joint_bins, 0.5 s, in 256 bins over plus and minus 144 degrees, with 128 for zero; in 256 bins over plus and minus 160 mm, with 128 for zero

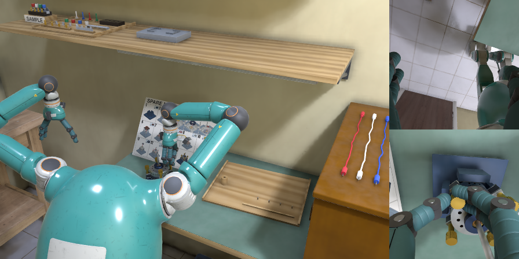R joints 149 66 -101 116 -58 80 82, 412 -112 981, -4 -1 -100, -99 15 4, 6, tips 0 -12 144, 12 5 145, -12 17 147. L joints 124 109 -53 121 -51 116 -37, 319 340 1095, 0 0 -100, 0 -100 0, 126, tips 0 75 145, 12 -74 147, -12 -74 147. Torso joints 376. Camera -834 -500 1815, 86 20 -46, 22 -98 0

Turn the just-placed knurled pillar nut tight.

124 128 134 128 126 132 100 61 128 121 129 128 145 129 128 131 128 128 128 128 128 128 128 128 255 128 128 128 128 128 128 128 128 128 128
